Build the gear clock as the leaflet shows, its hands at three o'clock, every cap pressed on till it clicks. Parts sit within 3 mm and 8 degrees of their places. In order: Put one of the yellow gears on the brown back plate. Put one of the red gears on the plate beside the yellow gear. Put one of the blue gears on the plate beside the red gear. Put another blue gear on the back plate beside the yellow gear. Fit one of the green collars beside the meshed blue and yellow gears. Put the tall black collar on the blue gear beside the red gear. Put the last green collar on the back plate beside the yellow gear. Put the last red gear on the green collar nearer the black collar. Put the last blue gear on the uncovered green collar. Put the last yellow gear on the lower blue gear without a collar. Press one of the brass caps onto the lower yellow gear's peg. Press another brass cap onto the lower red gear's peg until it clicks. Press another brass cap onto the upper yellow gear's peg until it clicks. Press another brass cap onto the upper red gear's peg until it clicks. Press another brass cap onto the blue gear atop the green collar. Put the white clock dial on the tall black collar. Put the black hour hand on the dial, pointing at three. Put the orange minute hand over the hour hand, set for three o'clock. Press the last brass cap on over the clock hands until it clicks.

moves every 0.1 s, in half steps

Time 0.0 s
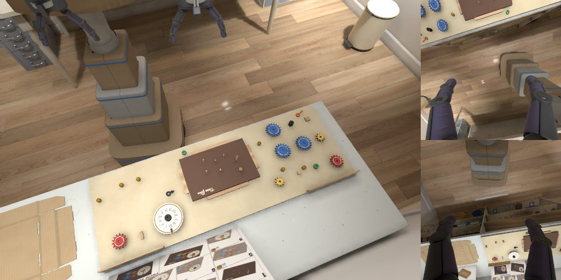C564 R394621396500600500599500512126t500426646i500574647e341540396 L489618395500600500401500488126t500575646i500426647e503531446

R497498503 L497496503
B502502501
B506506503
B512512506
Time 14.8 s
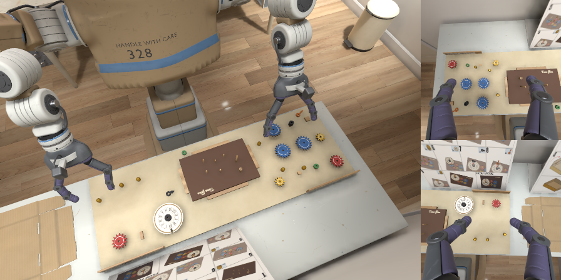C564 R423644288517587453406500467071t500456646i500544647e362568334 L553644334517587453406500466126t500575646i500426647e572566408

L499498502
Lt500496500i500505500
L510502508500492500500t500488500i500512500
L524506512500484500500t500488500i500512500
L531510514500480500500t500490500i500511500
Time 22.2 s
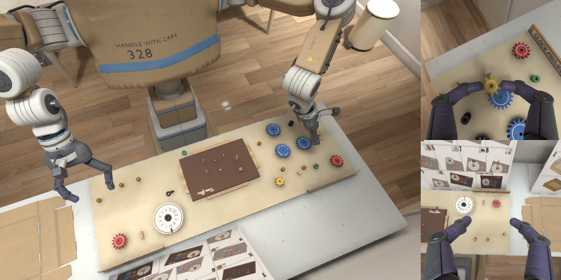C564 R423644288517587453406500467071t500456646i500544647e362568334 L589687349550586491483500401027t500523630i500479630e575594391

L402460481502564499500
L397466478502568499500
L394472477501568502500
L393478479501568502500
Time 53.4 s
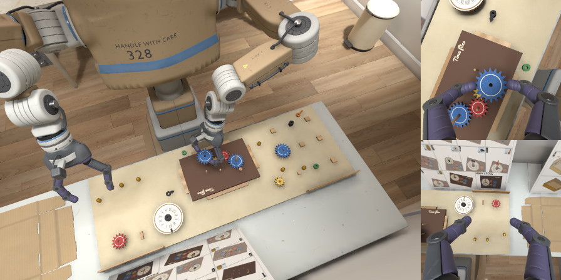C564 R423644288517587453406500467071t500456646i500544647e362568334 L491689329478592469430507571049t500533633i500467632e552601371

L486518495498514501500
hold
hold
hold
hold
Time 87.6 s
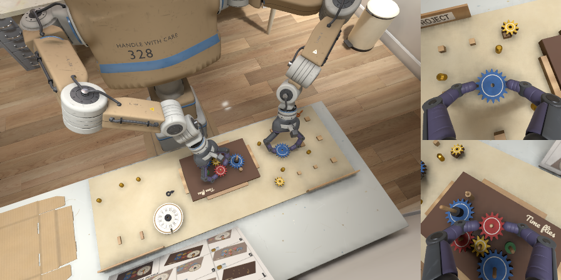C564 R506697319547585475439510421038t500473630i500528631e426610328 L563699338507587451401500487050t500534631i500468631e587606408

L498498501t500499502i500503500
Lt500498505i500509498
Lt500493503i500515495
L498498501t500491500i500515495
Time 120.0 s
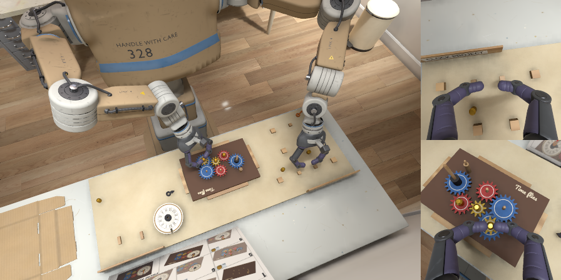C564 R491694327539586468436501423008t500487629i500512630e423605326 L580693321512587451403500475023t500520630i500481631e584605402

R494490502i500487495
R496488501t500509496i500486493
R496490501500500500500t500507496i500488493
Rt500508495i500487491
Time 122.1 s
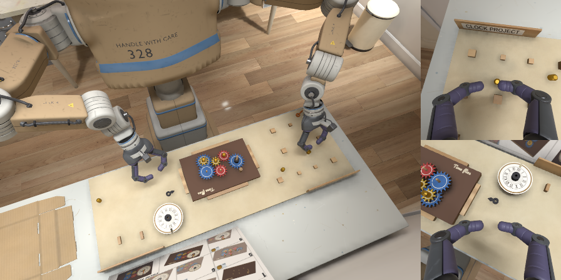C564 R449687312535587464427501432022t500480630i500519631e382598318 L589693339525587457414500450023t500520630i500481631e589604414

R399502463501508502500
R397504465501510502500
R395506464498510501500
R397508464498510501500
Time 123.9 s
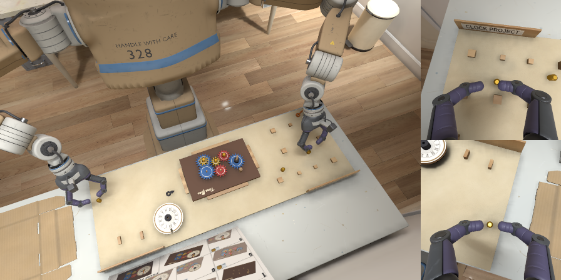C564 R402693294528586458417500444022t500480630i500519631e335606339 L589693339525587457414500450023t500520630i500481631e589604414

hold
hold
L489498490
L483498482
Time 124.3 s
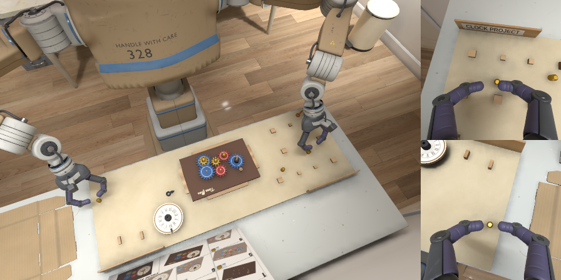C564 R402693294528586458417500444022t500480630i500519631e335606339 L588693338525587457414500450023t500520630i500481631e589604413

L486496487
L493496498
hold
hold
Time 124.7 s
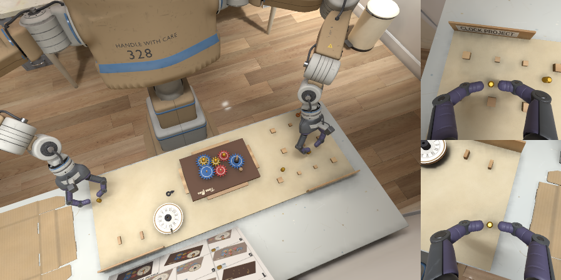C564 R402693294528586458417500444022t500480630i500519631e335606339 L586693336525587457414500450023t500520630i500481631e588604411

L501508502
R501498502 L501520502502498499500
L501526502
L501524502500500500500t500494500i500505500
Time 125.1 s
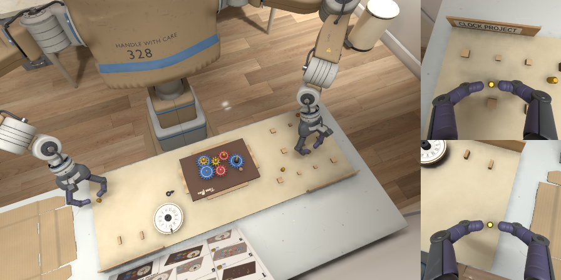C564 R402693294528586458417500444022t500480630i500519631e335606339 L587697336526587458414500449023t500520630i500481631e587606409

L501516502
L499512502i500505500
Lt500497500i500505500
Lt500498500i500505500
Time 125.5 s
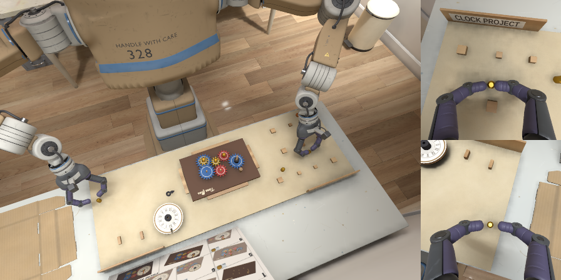C564 R402693294528586458417500444022t500480630i500519631e335606339 L587700336525587457414500449011t500514630i500486631e587608409

Lt500497500i500505500
Lt500499500i500501500
L501498502t500499498i500504497
Lt500498497i500506496
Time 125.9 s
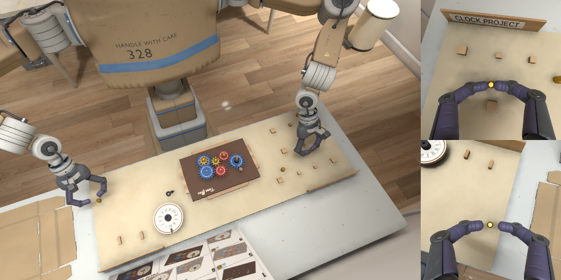C564 R402693294528586458417500444022t500480630i500519631e335606339 L587700336525587457414500449008t500513630i500488631e587607409

Lt500497498i500507497
Lt500496498
Li500507497
hold
hold
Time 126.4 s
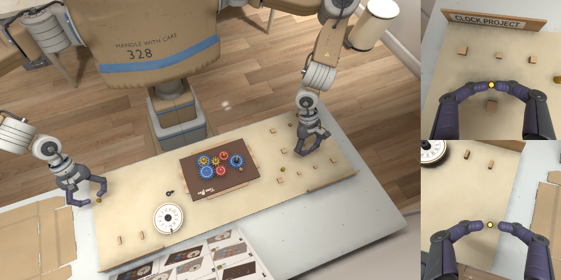C564 R402693294528586458417500444022t500480630i500519631e335606339 L587700336525587457414500449008t500513630i500489631e587608409

L496476501
L490456501
L467444494
L443442488t500495498i500508496
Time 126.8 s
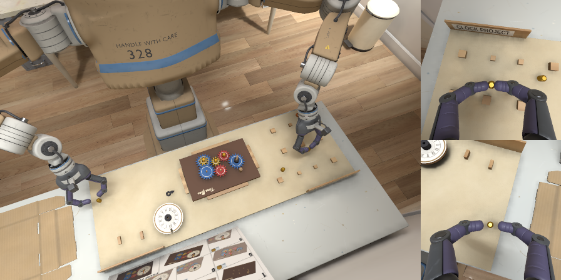C564 R402693294528586458417500444022t500480630i500519631e335606339 L584693336525587457414500449008t500513630i500489631e587604409

L421448484t500494497i500509495e473466445
L406454480t500493496i500510494e460466430
L399464478t500492495i500512493e450470420
L399472479t500491495i500513493
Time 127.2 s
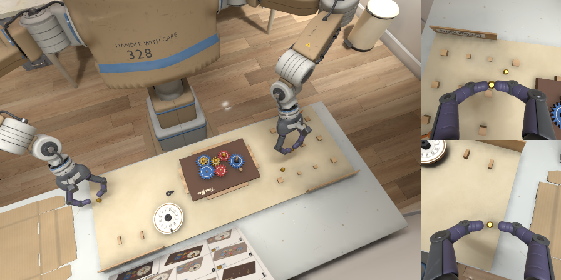C564 R402693294528586458417500444022t500480630i500519631e335606339 L563683331525587457414500449008t500513630i500489631e580597397

L399478479t500492495i500512493
L397482480t500495497i500508496
L395486479t500496497i500507496e415486423
L395490479e405472430
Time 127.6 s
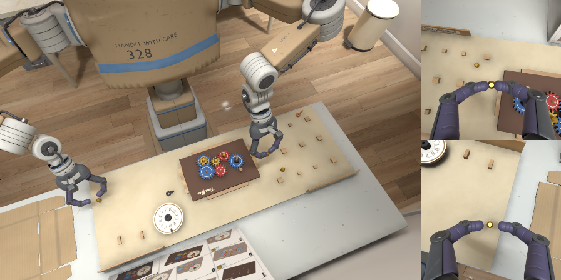C564 R402693294528586458417500444022t500480630i500519631e335606339 L541680326525587457414500449008t500513630i500489631e565594381

L397492478e398474438
L395496481e392478446
L397502480e392492454
L402510481
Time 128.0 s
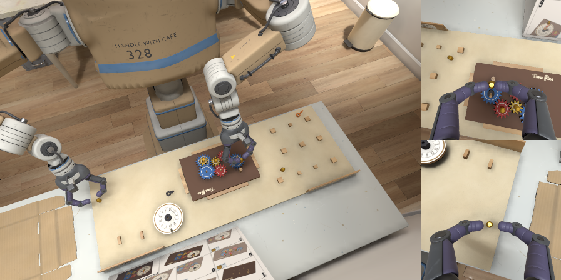C564 R401693294528586458417500444022t500480630i500519631e335606339 L519680321526587457414501449008t500513630i500489631e544589370

L408520481
L422530486
L452538492t500495497
L481538499t500494497i500508496
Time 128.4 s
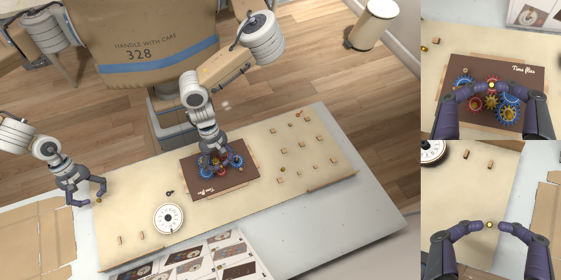C564 R401693294528586458417500444022t500480630i500519631e335606339 L505688318526587458414501449008t500513630i500489631e528595365

L497524503t500493496i500510495
Lt500496498i500506497
Lt500496497
hold
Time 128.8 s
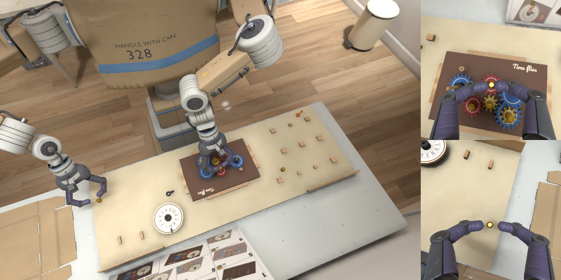C564 R402693294528586458417500444022t500480630i500519631e335606339 L505690318525587457414500449008t500513630i500489631e527598364

hold
hold
L503498503
hold
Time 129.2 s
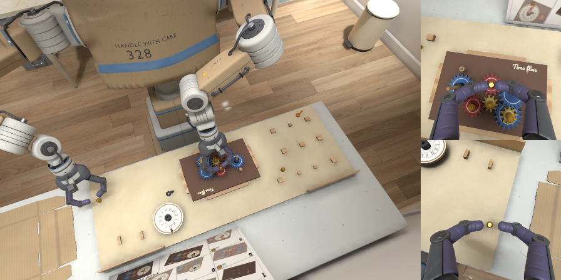C564 R402693294528586458417500444022t500480630i500519631e335606339 L505690318525587457414500449008t500513630i500489631e527598364

L503498503
hold
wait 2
R501508504 L501498502498500501500
R501518504 L501500504
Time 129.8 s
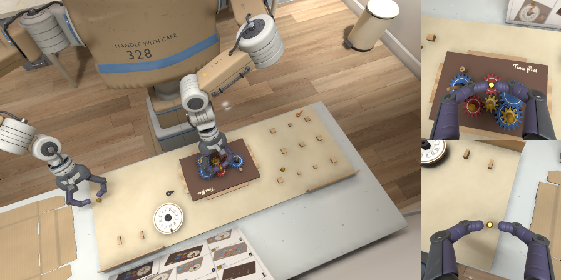C564 R402693294529586458417500444022t500480630i500519631e335606338 L505690318525587457414500449008t500513630i500489631e528598364

R501524504 L501502504498500501500
R501524504t500506500i500495500 L501506504
R501516502 L501508502
R501510502i500495500 L501508502
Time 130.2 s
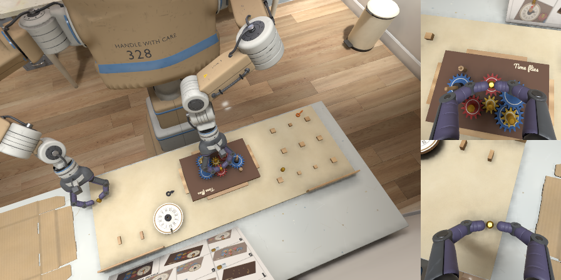C564 R401699294528586459417500444015t500484630i500516631e336608338 L505692318525586456414500449008t500513630i500489631e527599364

Rt500503500i500495500
R501500504t500502500i500495500 L501500504
Rt500498500i500495500
Rt500497500i500495500
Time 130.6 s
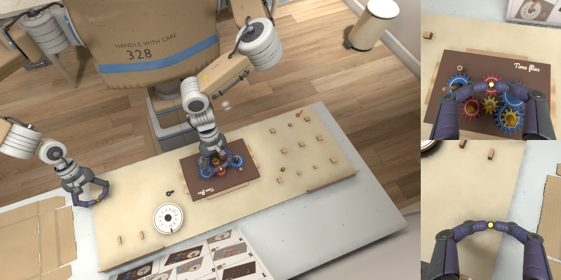C564 R402700294528586458417500444009t500487630i500512631e336609337 L505692318525586456414499449008t500513630i500489631e527600364

Rt500501499i500496498
Rt500504498i500497497
Rt500506498i500496497
hold
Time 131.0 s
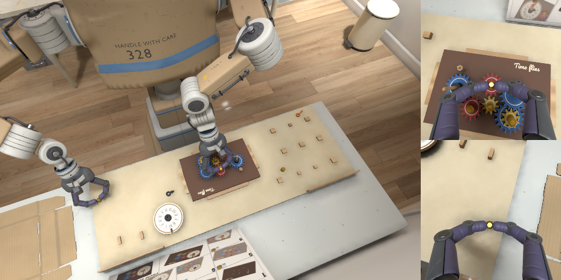C564 R402700294528586459417500444008t500486630i500511630e336609337 L505692318525586456414499449008t500513630i500489631e527600364

Ri500494497
Ri500492496
hold
Ri500493497
hold
L501504504
L501512504
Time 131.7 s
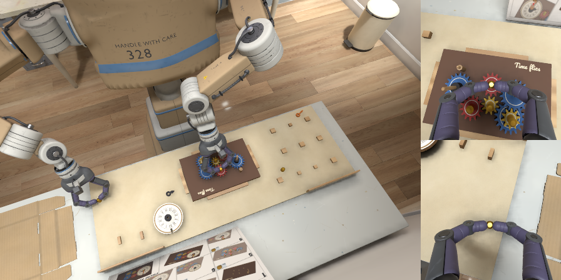C564 R402700294528586458417500444008t500486630i500511631e336609337 L505693319525586456414499449008t500513630i500489631e527600364

L501514502
L501514502i500507496
L503514503t500495498i500509496
L503510503t500494498i500510495
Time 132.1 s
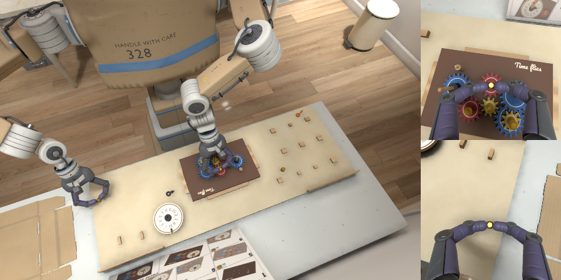C564 R402700294529586458417500444008t500486630i500511631e336609337 L505694318525586456414499449009t500513628i500488630e527601364

L501500504t500493498i500512495
Ri500493496 L501490504t500492497i500513494
Rt500506497i500492495 L503488503i500514492
Ri500490495 Li500513493
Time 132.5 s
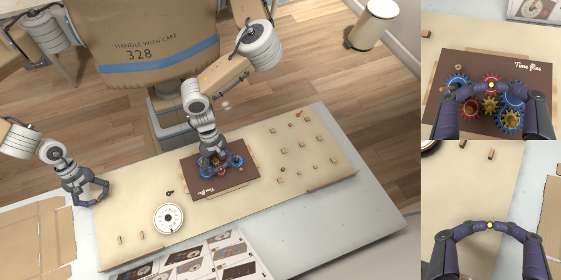C564 R402700294528586459417500444007t500486630i500511631e336609337 L505693318525587457414499449008t500513630i500489631e527600364

Rt500507496i500489494 Lt500492495i500514492
Rt500508496i500488493 Li500514491
R503494503t500507496i500490494 Lt500493496i500511494
R507478504501498502500t500504498i500494497 L501496502t500498499i500504498
R518460505500496500500 L501498502t500501500i500499500
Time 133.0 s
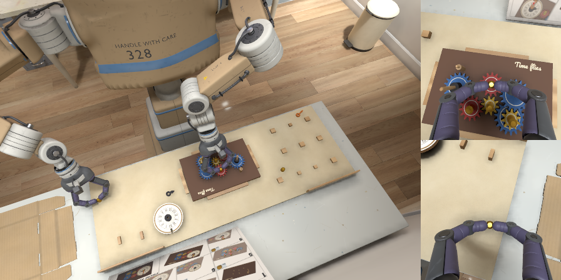C564 R402699295528587459418500443007t500486630i500511631e336608337 L505693318525586456414500449008t500513630i500489632e527600364

R545456513500494500500 Lt500504500i500496500
R574462520500492500500 L501494504t500506500i500494500
R594470525500490500500 L503478503i500493500
R603476528500488500500e589478439 L508458506501502502500t500502500
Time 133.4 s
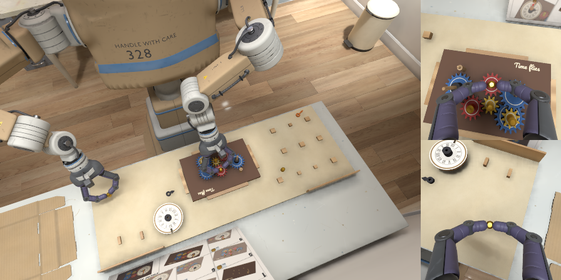C564 R415691298531586460421500439007t500486630i500511631e345604330 L506692318525586456414499449018t500518630i500484631e528599364

R605480530500488500500e601476444 L522444513502506501500i500498499
R608482531500488500500 L543436522502508501500t500503499i500496499
R607486529500488500500 L564440530504508501500t500505500i500495500
R607490529500488500500 L578450535504508501500i500495500
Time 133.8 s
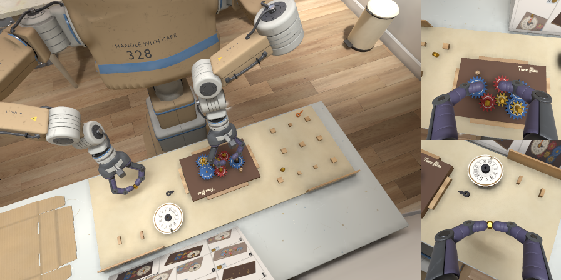C564 R438688303534587463427500432007t500486630i500511631e367600320 L514680322522587456411499454025t500521630i500480631e539589368

R605492530500490500500 L585462537504510501500
R607492529500490500500 L592468542504510501500i500499500e599472558
R605494530500488500500 L594478541504508501500e594482564
R605496530499488498500 L592484542504508501500e592494571
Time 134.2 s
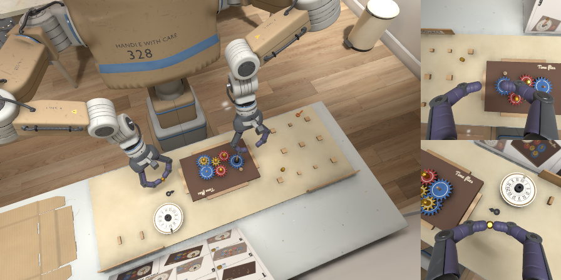C564 R460687309536587466432500427007t500486630i500511631e390599317 L532673330518588457408500460030t500524630i500477631e559583380

R603496530499488498500t500505497i500492496 L585492539504508501500e583504571
R603498528499488498500t500506497i500491495 L576496536504508501500
R596500526499490498500t500507496i500490494 L557504526504506499500
R585504525500490500500t500508495i500489493 L540508518502504499500
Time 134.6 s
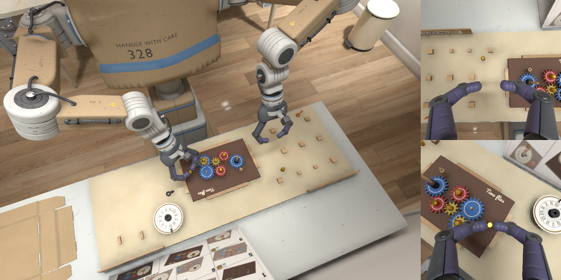C564 R482688315539587470438500421007t500486630i500511631e409601321 L548673337515590459406500465030t500524630i500477631e575585394

R565506518500492500500i500487492 L519506509
R545508513499494498500t500509495 L503500505
R523506508
Rt500506496i500490494
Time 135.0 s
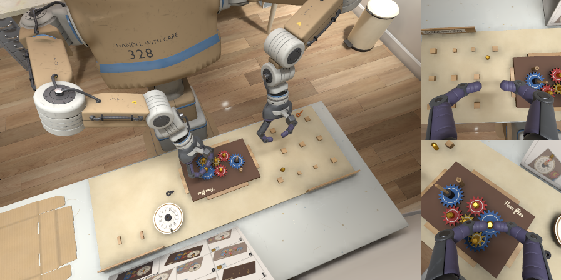C564 R493690318540587471442500419007t500486630i500511631e418604324 L551674338515590459406500466030t500524630i500477631e577586397

Rt500504497i500494496
hold
hold
Rt500504498
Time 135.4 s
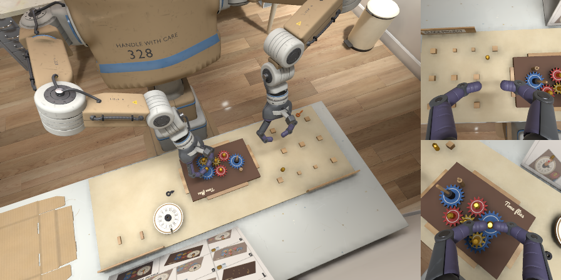C564 R493690318541587471442500419008t500486630i500511631e418604324 L551674338515590459406500466030t500524630i500477631e577586397

L496496501
R496498501 L494496500
hold
hold
